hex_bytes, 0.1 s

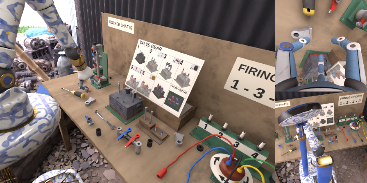R -243 506 813, 25 94 25, 69 -35 63, 67, tips 0 -43 147, 35 20 147, -35 20 147. Base. Camera 609, 4 54 84, 100 -7 0

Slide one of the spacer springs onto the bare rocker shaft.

6C674E7E388C8037E68A2800800800800800800800800800800800800
